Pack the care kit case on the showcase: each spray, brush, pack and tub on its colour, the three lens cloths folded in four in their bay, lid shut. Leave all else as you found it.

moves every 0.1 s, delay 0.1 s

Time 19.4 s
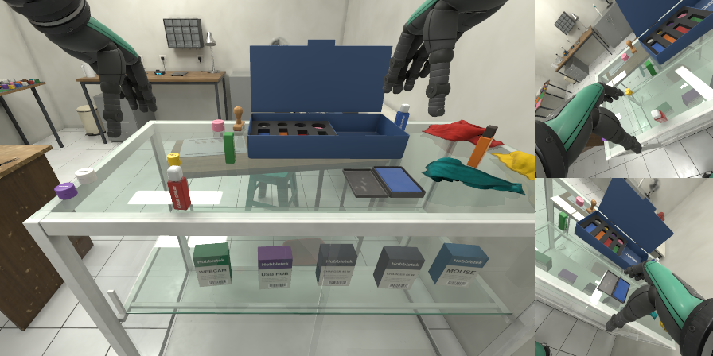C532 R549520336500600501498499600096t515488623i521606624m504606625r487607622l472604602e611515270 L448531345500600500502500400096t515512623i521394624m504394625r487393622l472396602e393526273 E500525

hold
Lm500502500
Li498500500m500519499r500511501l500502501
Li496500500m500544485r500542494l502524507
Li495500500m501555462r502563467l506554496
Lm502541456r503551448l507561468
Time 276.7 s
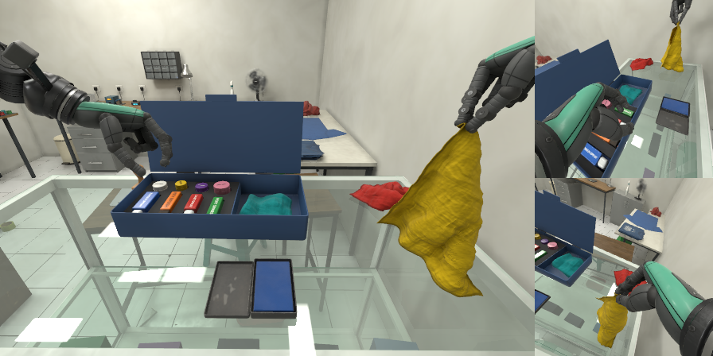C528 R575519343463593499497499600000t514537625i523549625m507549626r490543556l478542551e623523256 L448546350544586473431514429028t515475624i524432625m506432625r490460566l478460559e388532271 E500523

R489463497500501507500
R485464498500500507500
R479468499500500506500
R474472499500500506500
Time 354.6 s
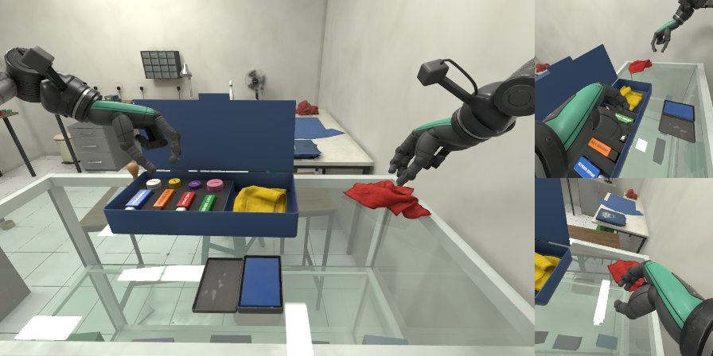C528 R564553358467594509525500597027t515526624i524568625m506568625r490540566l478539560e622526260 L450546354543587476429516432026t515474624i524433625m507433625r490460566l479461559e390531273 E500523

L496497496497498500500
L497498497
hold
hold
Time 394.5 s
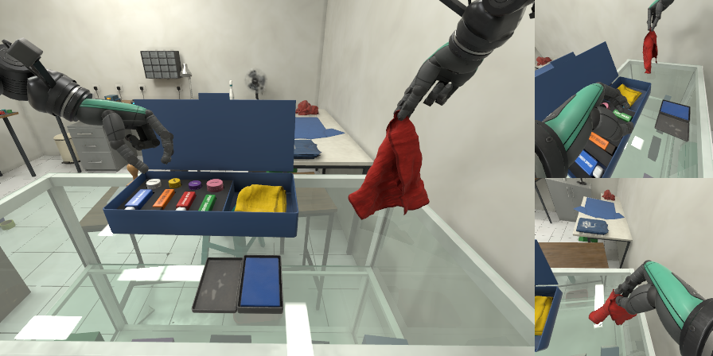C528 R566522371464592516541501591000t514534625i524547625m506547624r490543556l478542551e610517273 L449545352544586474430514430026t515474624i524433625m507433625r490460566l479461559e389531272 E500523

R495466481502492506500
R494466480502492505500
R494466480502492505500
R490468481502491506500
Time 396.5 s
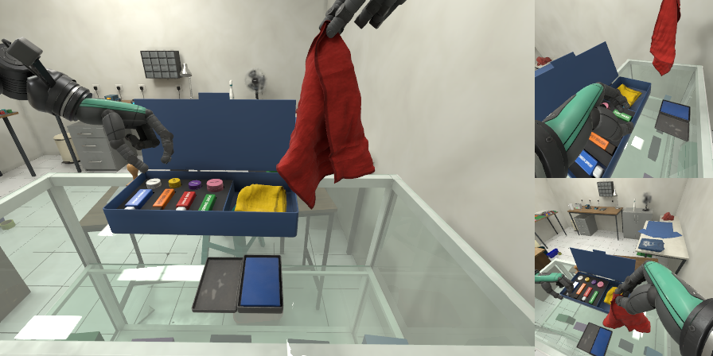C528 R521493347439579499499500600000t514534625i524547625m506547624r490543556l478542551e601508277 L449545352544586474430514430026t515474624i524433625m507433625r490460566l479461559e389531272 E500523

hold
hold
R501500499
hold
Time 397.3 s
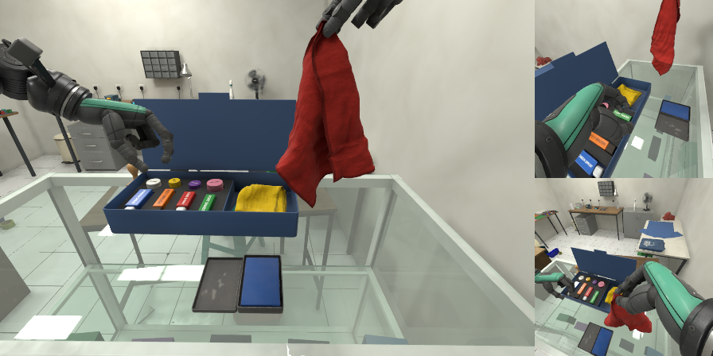C528 R521493347439579500499500600000t514534625i524547625m506547624r490543556l478542551e601508277 L449545352544586474430514430026t515474624i524433625m507433625r490460566l479461559e389531272 E500523

hold
B500501500
B499504500
B497509500
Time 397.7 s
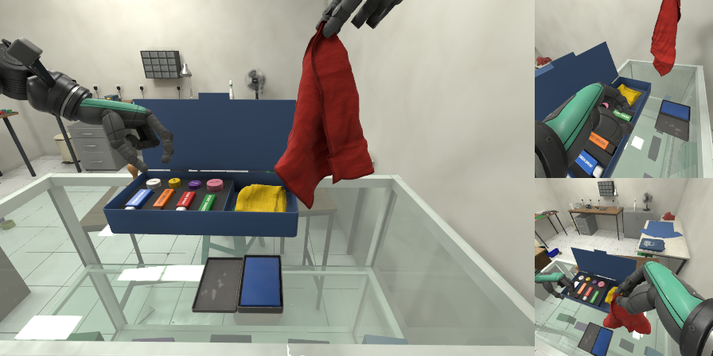C528 R521493347438579499499500600000t514534625i524547625m506547624r490543556l478542551e600508277 L449545352544586474430514430026t515474624i524433625m507433625r490460566l479461559e389531272 E500523

B496514500
B495519500
B494523500
B492528500
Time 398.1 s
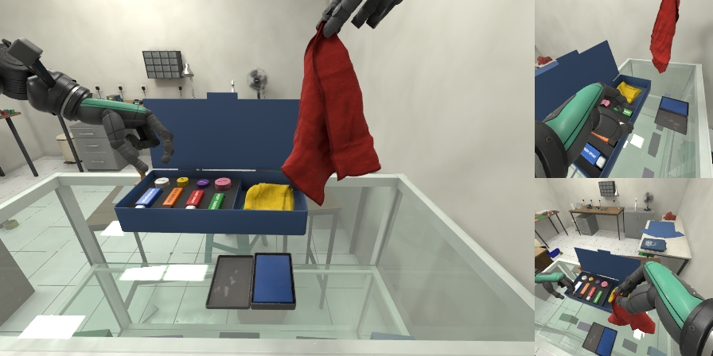C528 R521493347439579499499500600000t514534625i524547625m506547624r490543556l478542551e600508277 L449545352544586474430514430026t515474624i524433625m507433625r490460566l479461559e389531272 E500523

B491532500
B490536500
B489540500
B488544500
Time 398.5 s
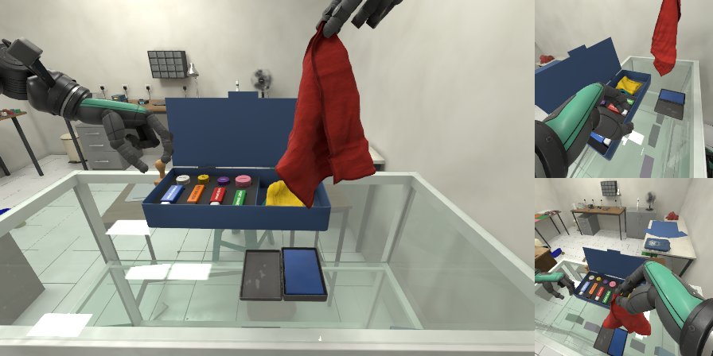C528 R521493347439579499499500600000t514534625i524547625m506547624r490543556l478542551e600508277 L449545352544586474430514430026t515474624i524433625m507433625r490460566l479461559e389531272 E500523

B487546500
B486548500
B486551500
B486553500
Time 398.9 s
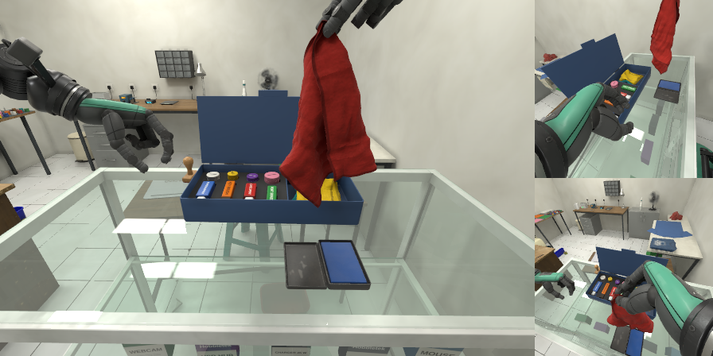C528 R521493347439579499499500600000t514534625i524547625m506547624r490543556l478542551e600508277 L449545352544586474430514430026t515474624i524433625m507433625r490460566l479461559e389531272 E500523

B485554500
B485554500
B485555500
B485555500
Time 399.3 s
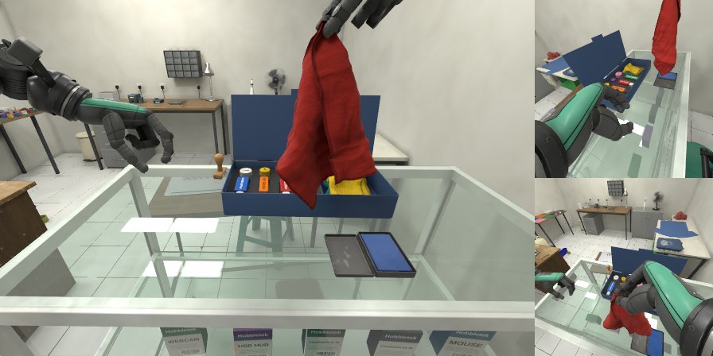C528 R521493347439579500499500600000t514534625i524547625m506547624r490543556l478542551e604508278 L449545352544586474430514430026t515474624i524433625m507433625r490460566l479461559e392531273 E500523

B485554500
B485553500
B486551500
B486549500
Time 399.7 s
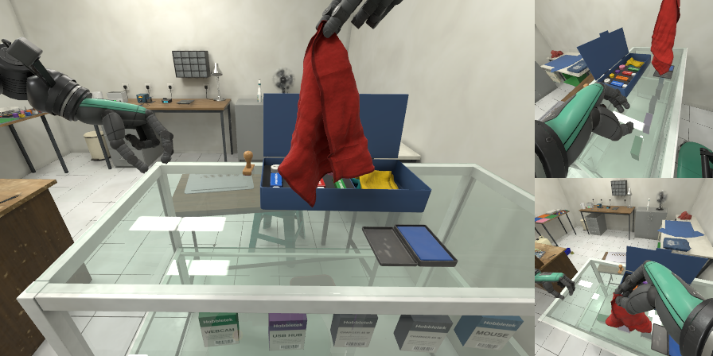C528 R521493347439579500499500600000t514534625i524547625m506547624r490543556l478542551e601508278 L449545352544586474430514430026t515474624i524433625m507433625r490460566l479461559e389531272 E500523

B487547500
B488544500
B489541500
B490537500
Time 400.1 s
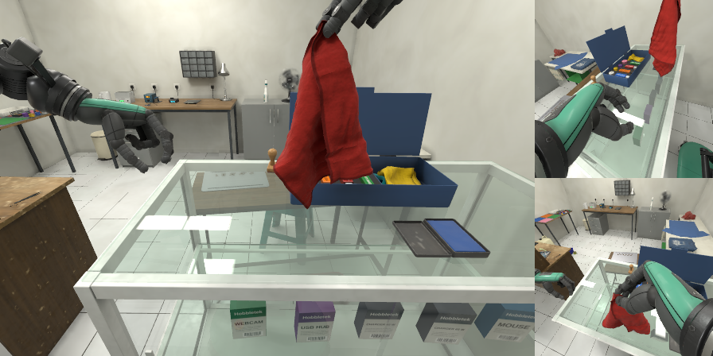C528 R521492347439579500499500600000t514534625i524547625m506547624r490543556l478542551e601508278 L449545352544586474430514430026t515474624i524433625m507433625r490460566l479461559e390531272 E500523

B491534500
B492529500
B493525500
B494520500
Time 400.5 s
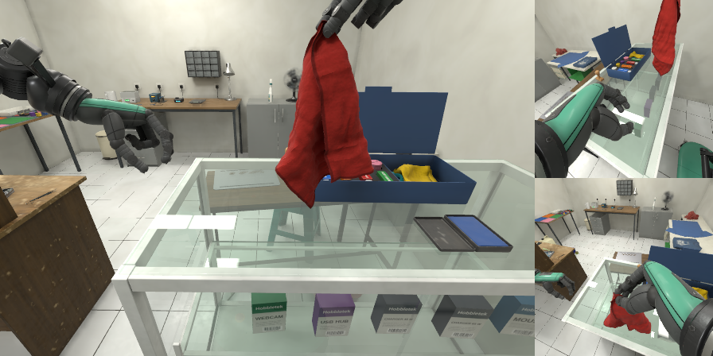C528 R521492347439579500499500600000t514534625i524547625m506547624r490543556l478542551e601508278 L449545352544586474430514430026t515474624i524433625m507433625r490460566l479461559e390531272 E500523

B496515500
B497510500
B499505500
hold
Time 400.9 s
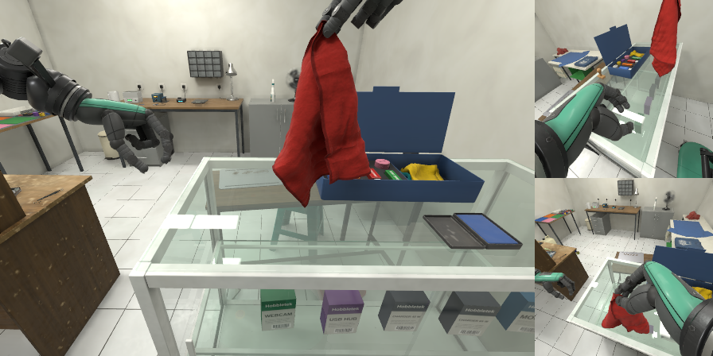C528 R521492347439579500499500600000t514534625i524547625m506547624r490543556l478542551e601508278 L449545352544586474430514430026t515474624i524433625m507433625r490460566l479461559e390531272 E500523

hold
hold
hold
hold
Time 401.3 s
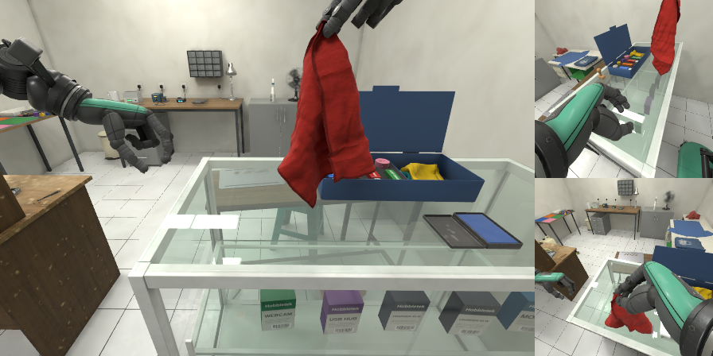C528 R521493347439579500499500600000t514534625i524547625m506547624r490543556l478542551e601508277 L449545352544586474430514430026t515474624i524433625m507433625r490460566l479461559e389531272 E500523

hold
hold
hold
hold
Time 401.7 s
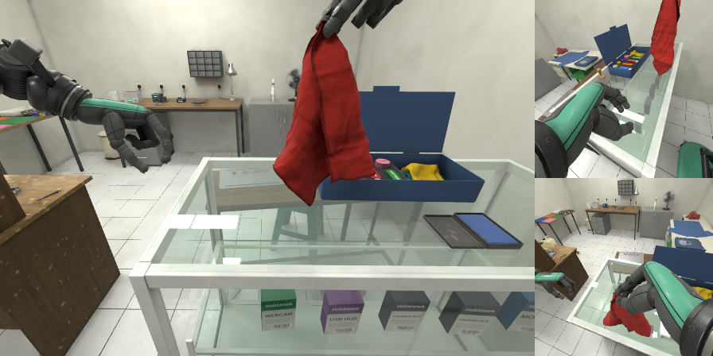C528 R521493347439579500499500600000t514534625i524547625m506547624r490543556l478542551e601508277 L449545352544586474430514430026t515474624i524433625m507433625r490460566l479461559e389531272 E500523

hold
hold
hold
hold
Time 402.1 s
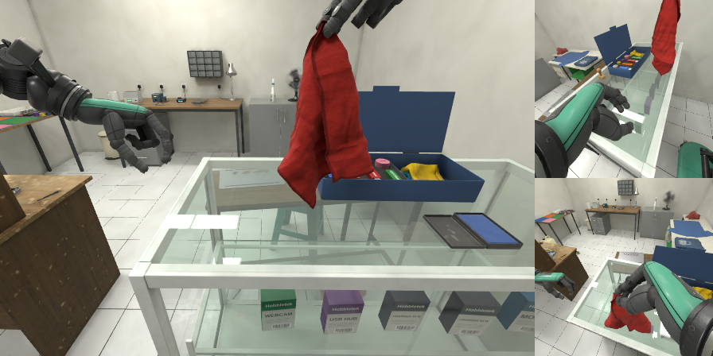C528 R521493347439579500499500600000t514534625i524547625m506547624r490543556l478542551e601508277 L449545352544586474430514430026t515474624i524433625m507433625r490460566l479461559e389531272 E500523

hold
hold
hold
hold
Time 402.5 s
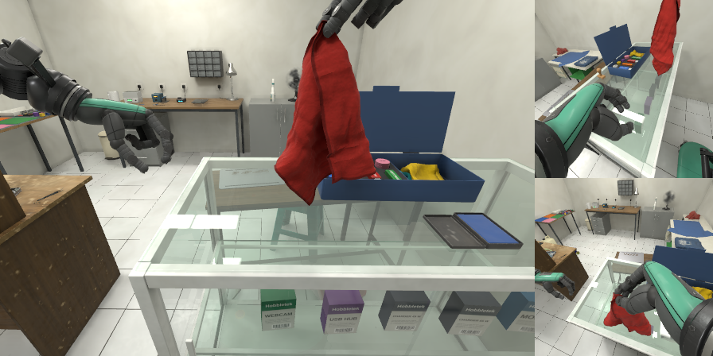C528 R521493347439579500499500600000t514534625i524547625m506547624r490543556l478542551e601508277 L449545352544586474430514430026t515474624i524433625m507433625r490460566l479461559e389531272 E500523

hold
hold
hold
hold
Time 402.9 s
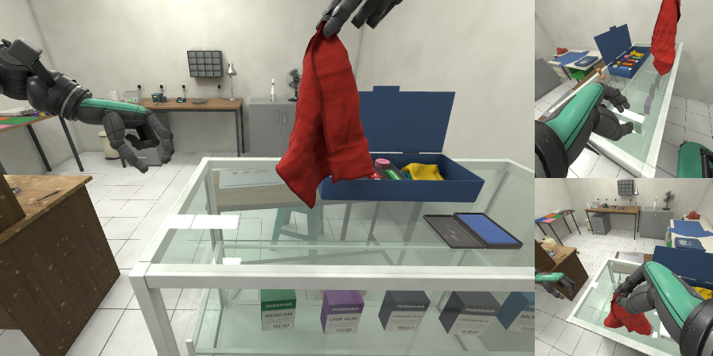C528 R521493347439579500499500600000t514534625i524547625m506547624r490543556l478542551e601508277 L449545352544586474430514430026t515474624i524433625m507433625r490460566l479461559e389531272 E500523

hold
hold
hold
hold
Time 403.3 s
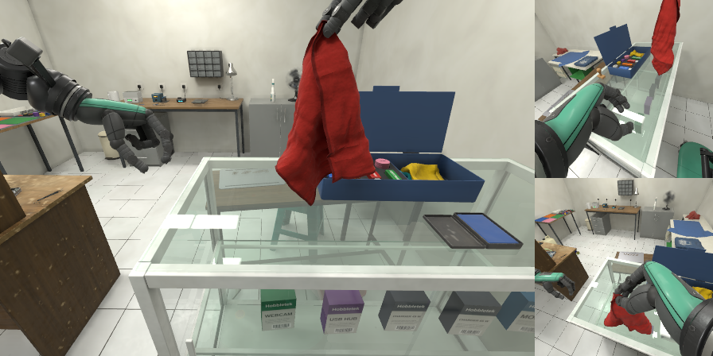C528 R521493347439579500499500600000t514534625i524547625m506547624r490543556l478542551e601508277 L449545352544586474430514430026t515474624i524433625m507433625r490460566l479461559e389531272 E500523

hold
hold
hold
hold
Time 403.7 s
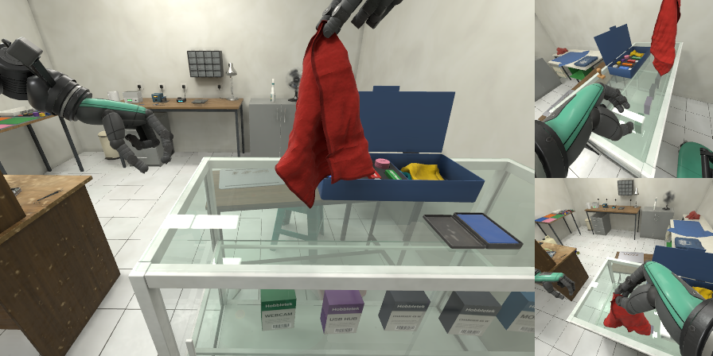C528 R521493347439579500499500600000t514534625i524547625m506547624r490543556l478542551e601508277 L449545352544586474430514430026t515474624i524433625m507433625r490460566l479461559e389531272 E500523

hold
hold
hold
hold
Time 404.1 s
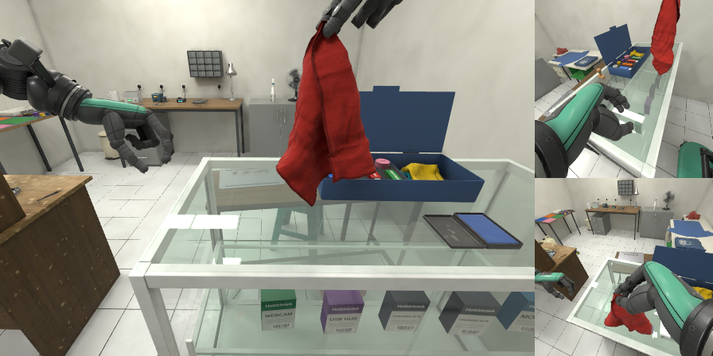C528 R521493347439579500499500600000t514534625i524547625m506547624r490543556l478542551e601508277 L449545352544586474430514430026t515474624i524433625m507433625r490460566l479461559e389531272 E500523

hold
hold
hold
hold
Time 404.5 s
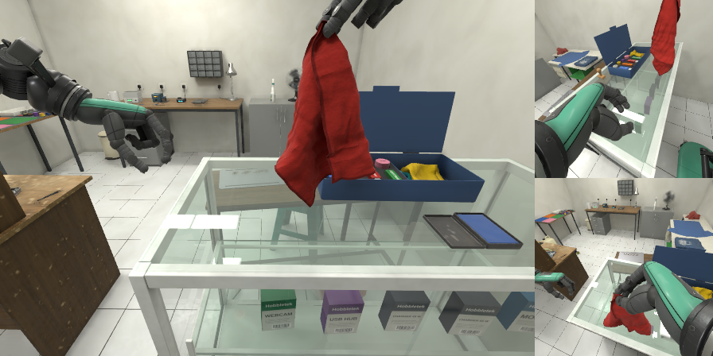C528 R521493347439579500499500600000t514534625i524547625m506547624r490543556l478542551e601508277 L449545352544586474430514430026t515474624i524433625m507433625r490460566l479461559e389531272 E500523

hold
hold
hold
hold
hold
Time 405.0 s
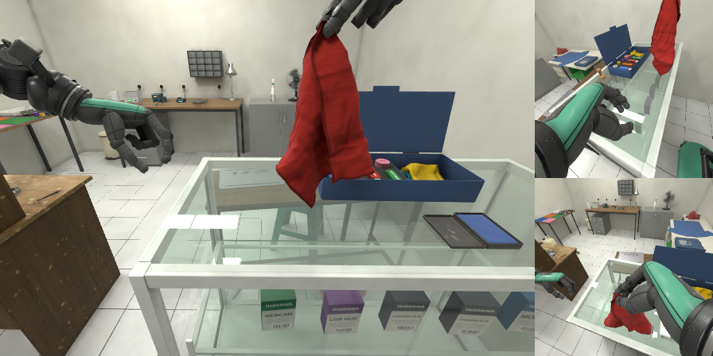C528 R521493347439579500499500600000t514534625i524547625m506547624r490543556l478542551e601508277 L449545352544586474430514430026t515474624i524433625m507433625r490460566l479461559e389531272 E500523

hold
hold
hold
R500500500500501500500 L501500499500499499500t500498500
L503500499499498498500t501494499i499502500m500502500r500500499
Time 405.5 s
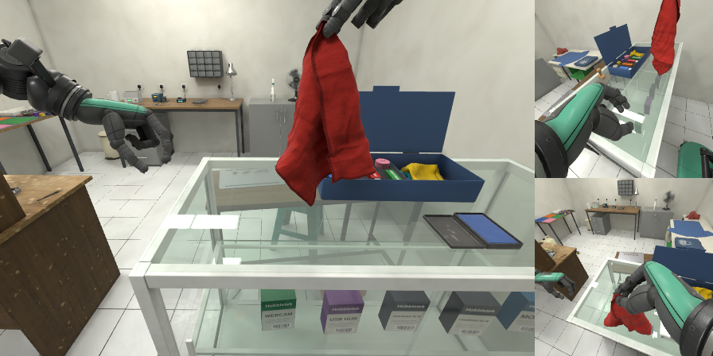C528 R521493347439579500500500600000t514534625i524547625m506547624r490543556l478542551e601508277 L449545352545586474431515429025t515473624i524433625m507433625r490460566l479461559e389531272 E500523

R499500500500502500500 L504500499498498497500t500498500i500502500r499500500
R499500501500504500500 L506500499498497497500t500496500r499500500
R499500501500505500500 L507500498498496496500t500492498i500503499m500504499r500500498l500499498
R499500501500505500500 L508500497497495495500t500501500i500501500m499500500r500500501l500500501
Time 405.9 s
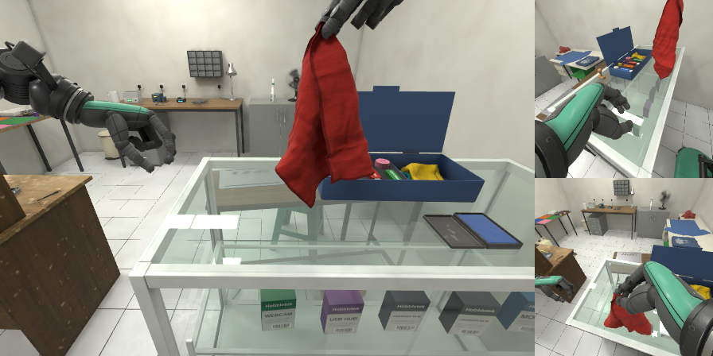C528 R520493348439579503506500600000t514534625i524547625m506547624r490543556l478542551e601508277 L452545351550582474436516425015t515466623i524436625m506436625r490460565l478461558e388532271 E500523

R498500502500506500500 L510501497496494494500m500499500l500500501
R497500502500507500500 L512501497496493493500i500499501r500500501
R498500502500507500500 L512501497496493492500
R498500502500508500500 L512501496496493492500
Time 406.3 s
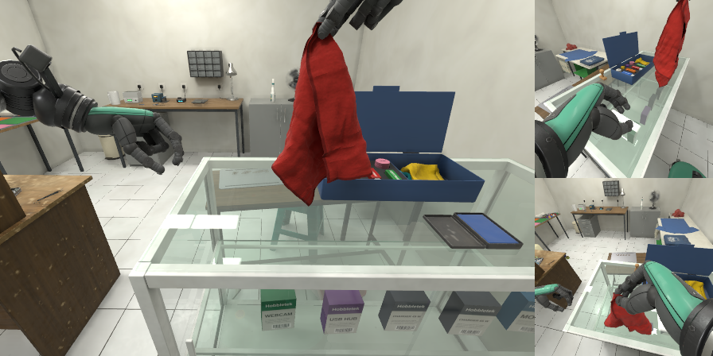C528 R519493349439579509514500599000t514534625i524547625m506547624r490543556l478542551e600506277 L457545350560576475444517419021t515471624i524435626m506435625r490460566l478461560e386534268 E500523

R498500503500508500500 L513502496496492492500
R497500502500508500500 L513501496496492492500
R497501502500508500500 L513501496495493492500
R498501503500508500500 L513502496495493492500
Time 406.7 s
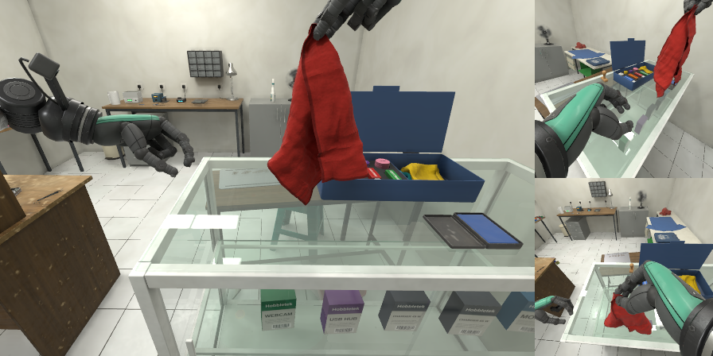C528 R518493351441579517527500596000t514534625i524547625m506547624r490543556l478542551e598505277 L463545349572566478456518412021t515471624i524435626m506434625r490460566l478461560e384536265 E500523

R498501503500507500500 L513502497496492492500
R498500502500508499500 L513501496496492492500
R497500502500508499500 L513501496496493492500
R497500502500508500500 L513502496496493492500
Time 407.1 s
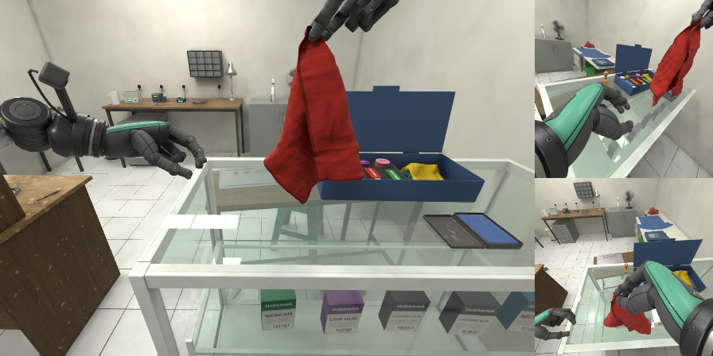C528 R518494352443579522537500593000t514534625i524547625m506547624r490543556l478542551e596502277 L468546348580557482467517407021t515471624i524435626m506434625r490460566l478461560e382538261 E500523

R498500502500508500500 L513502496495493492500
R498500502501508500500 L514502496495492492500
R497501503501507500500m500496498 L514502496496492492500
R498501503500507500500 L513501496496493492500e498498496
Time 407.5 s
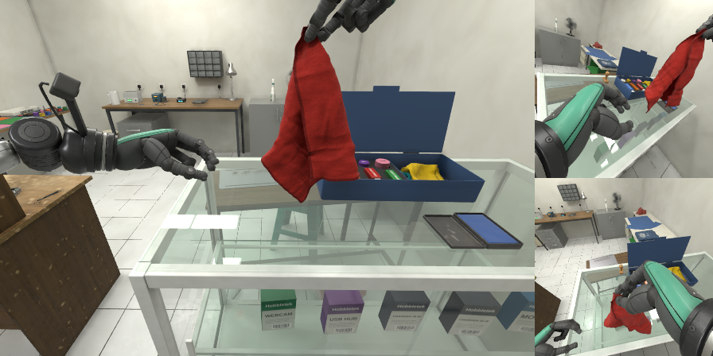C528 R516494354446579530548499588000t514534625i524547625m506547624r490543556l478542551e594501277 L475546346589544489481514403021t515471624i524435626m506434625r490460566l478461560e380539259 E500523

R498500503499508500500 L513501496495493492500e498496496
R497500502500508500500 L513501496495492492500
R497501502500508500500 L514502496496492492500
R497501502500508500500 L514502496496493492500
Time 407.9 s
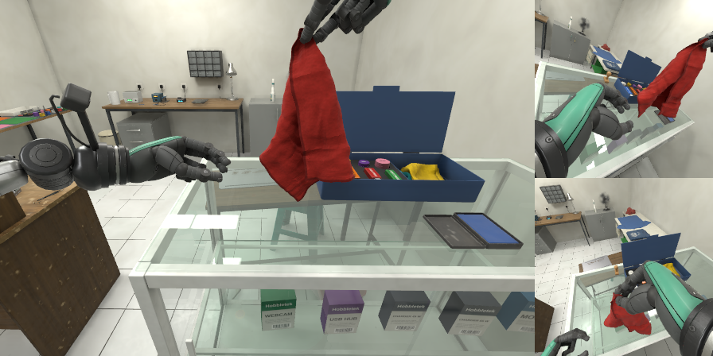C528 R516494355449579535557500582000t514534625i524547625m506547624r490543556l478542551e590498278 L480546345594534496492510401021t515471624i524435626m506434625r490460566l478461560e380537258 E500523

R498500503500508500500 L514502496496493493500
R498500503500507500500 L514502496496493493500
R498500502500506500500 L515501495496494493500
R498500501500506500500 L511501496496495494500
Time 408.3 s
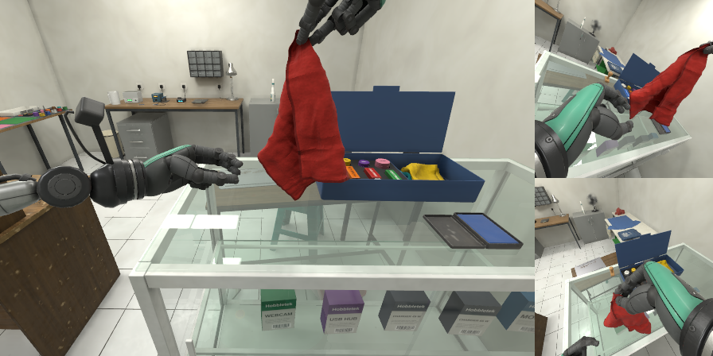C528 R515495356453579540565500576000t514534625i524547625m506547624r490543556l478542551e587497278 L487546344597524503502505400021t515471624i524435626m507434625r490460566l478461560e382528259 E500523

R499500501500505500500 L506501498497495496500
R499500501500504500500 L503502499498495497500
R499500501 L503501499498496497500e506487502
R499500501500502499500 L503501500
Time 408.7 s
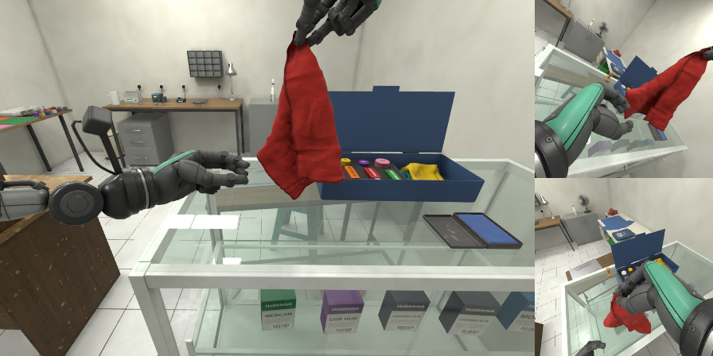C528 R514495357455579543569500572000t514534625i524547625m506547624r490543556l478542551e585496279 L489546343598518509509501400021t515471624i524435626m507434625r490460566l478461560e386516260 E500523

L502501500499499499500
R499500500
hold
hold
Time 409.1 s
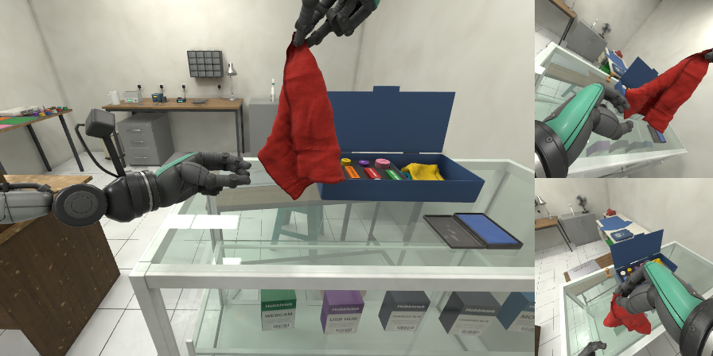C528 R514495357457579543570500571000t514534625i524547625m506547624r490543556l478542551e584495279 L490547343598517510510500400021t515471624i524435626m507434625r490460566l478461560e386516260 E500523

hold
hold
hold
hold
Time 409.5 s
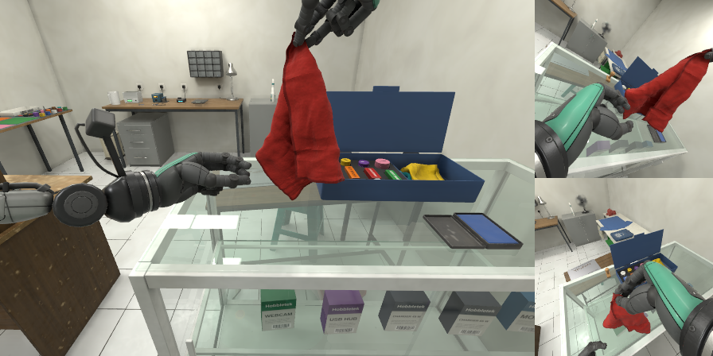C528 R514495357457579543570500571000t514534625i524547625m506547624r490543556l478542551e584495279 L490547343598517509510500400021t515471624i524435626m507434625r490460566l478461560e386516260 E500523

hold
hold
hold
hold
hold
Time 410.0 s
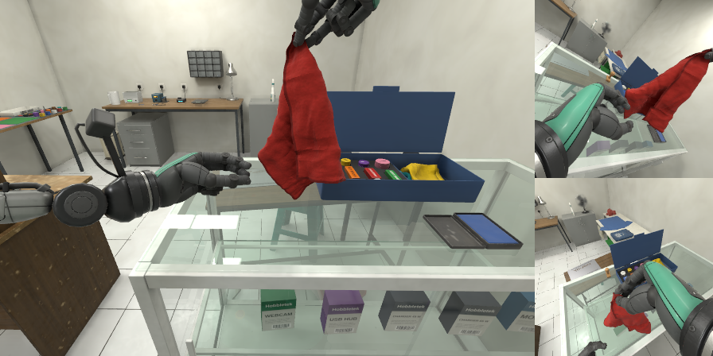C528 R514495357457579543570500571000t514534625i524547625m506547624r490543556l478542551e584495279 L490547343598517509510500400021t515471624i524435626m507434625r490460566l478461560e386516260 E500523

hold
hold
hold
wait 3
L501499500500501500500
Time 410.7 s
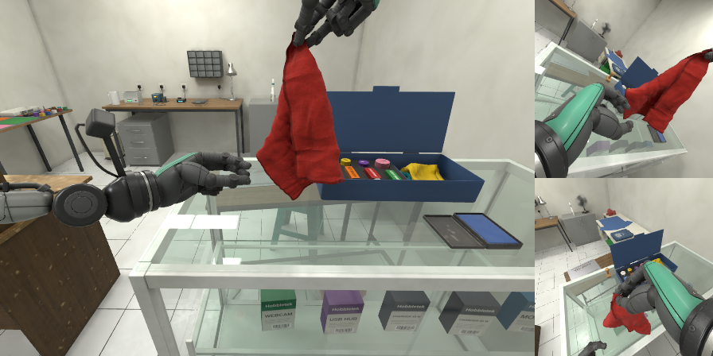C528 R514495357457579543570500571000t514534625i524547625m506547624r490543556l478542551e584495279 L490547343598517509509500400021t515471624i524435626m507434625r490460566l478461560e386516260 E500523

L503499501500502500500
L504499502500503500500
L506499503500504500500
L508498504500505500500
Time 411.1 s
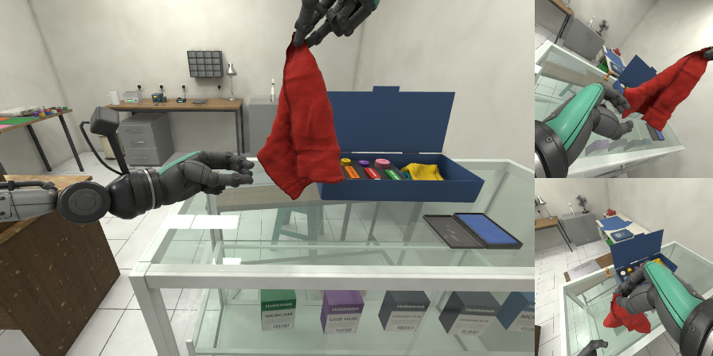C528 R514495357457579543570500571000t514534625i524547625m506547624r490543556l478542551e584495279 L491546344598517505505500400021t515471624i524435626m507434625r490460566l478461560e386520262 E500523

L509498504500505500500
L512498504500506500500
L511497505500507500500
L508497508500507500500
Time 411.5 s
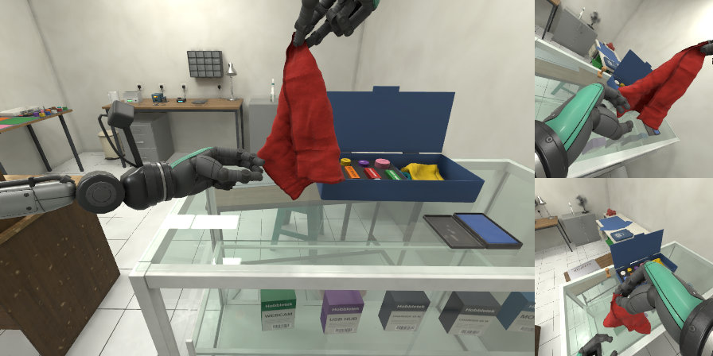C528 R514495357457579543570500571000t514534625i524547625m506547624r490543556l478542551e584495279 L496546346598518496496500400021t515471624i524435626m507434625r490460566l478461560e385534267 E500523

L508497509500507499500
L514496508501509499500
L518496507501509499500
L521498504500508500500
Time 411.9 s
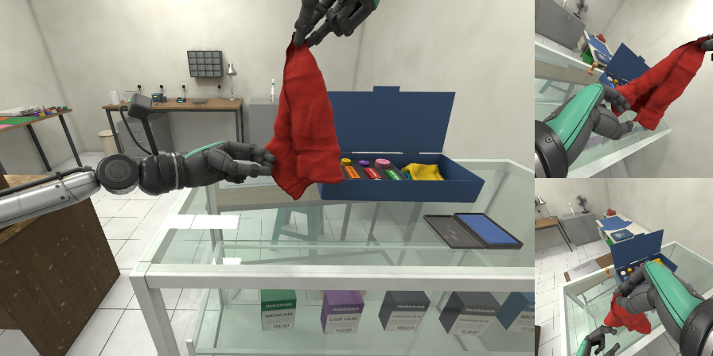C528 R514495357457579543570500571000t514534625i524547625m506547624r490543556l478542551e584495279 L502545349597518483483500401021t515471624i524435626m507434625r490460566l478461560e390547274 E500523

L523500501500505500500
L521501498
L518502497
L515502496500500500500
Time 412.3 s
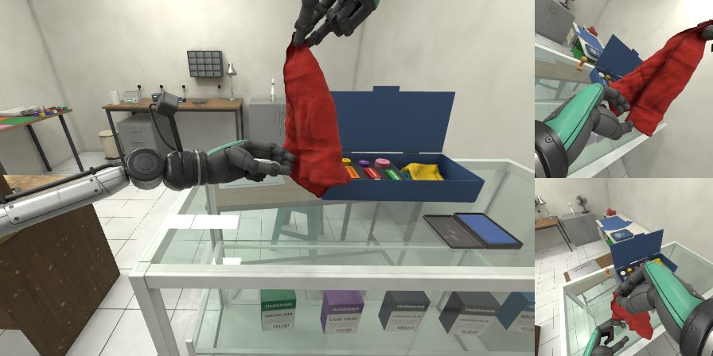C528 R514495357457579543570500571000t514534625i524547625m506547624r490543556l478542551e584495279 L510546349596518480480500402021t515471624i524435626m507434625r490460566l478461560e395548279 E500523

L513502496
L510501497
L507501498
L504501499
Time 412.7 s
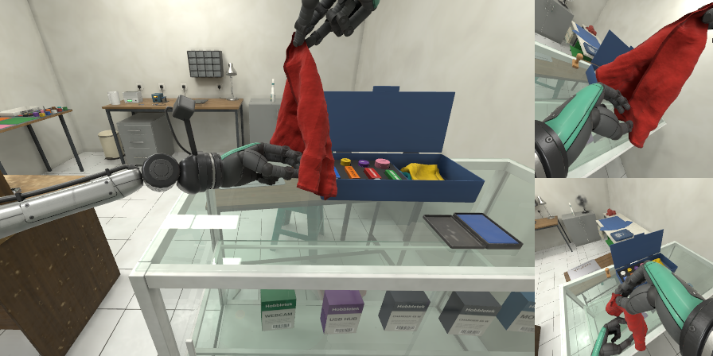C528 R514495357457579543570500571000t514534625i524547625m506547624r490543556l478542551e584495279 L514546348596518480480500402021t515471624i524435626m507434625r490460566l478461560e397546281 E500523

hold
L500500500
hold
hold
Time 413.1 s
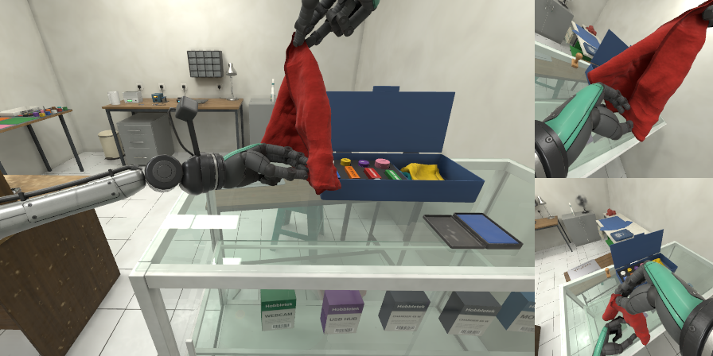C528 R514495357457579543570500571000t514534625i524547625m506547624r490543556l478542551e584495279 L515547348596518480480500402021t515471624i524435626m507434625r490460566l478461560e397546281 E500523

hold
hold
hold
hold
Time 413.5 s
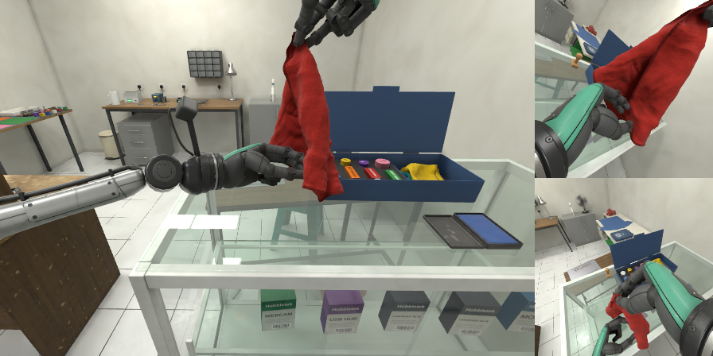C528 R514495357457579543570500571000t514534625i524547625m506547624r490543556l478542551e584495279 L515547348596518480480500402021t515471624i524435626m507434625r490460566l478461560e397546281 E500523

hold
hold
hold
hold
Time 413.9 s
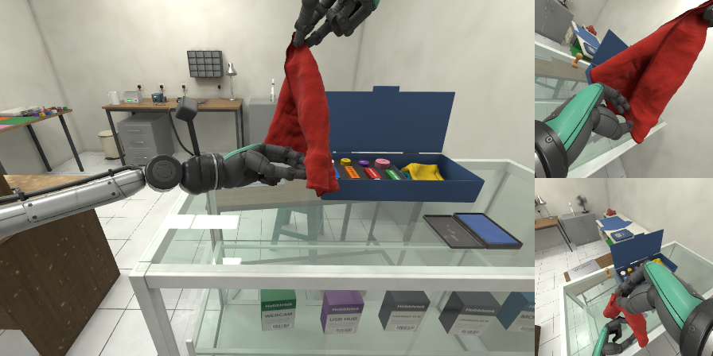C528 R514495357457579543570500571000t514534625i524547625m506547624r490543556l478542551e584495279 L515547348596518480480500402021t515471624i524435626m507434625r490460566l478461560e397546281 E500523

hold
hold
hold
hold
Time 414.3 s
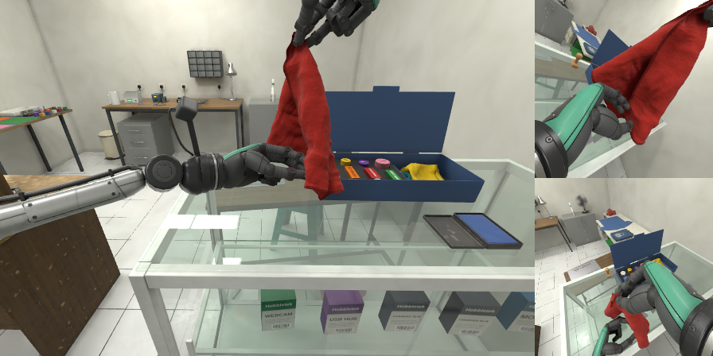C528 R514495357457579543570500571000t514534625i524547625m506547624r490543556l478542551e584495279 L515547348596518480480500402021t515471624i524435626m507434625r490460566l478461560e397546281 E500523

hold
hold
hold
hold
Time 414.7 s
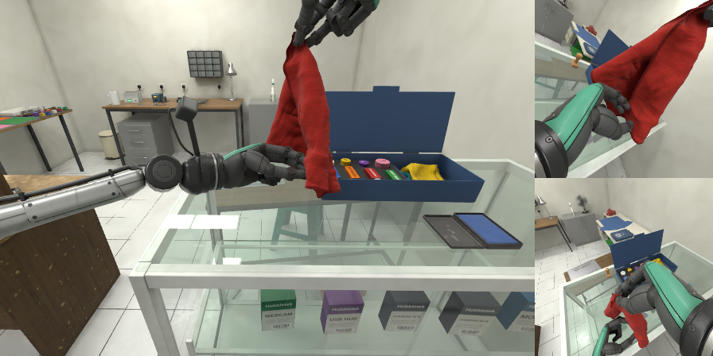C528 R514495357457579543570500571000t514534625i524547625m506547624r490543556l478542551e584495279 L515547348596518480480500402021t515471624i524435626m507434625r490460566l478461560e397546281 E500523

hold
hold
hold
hold
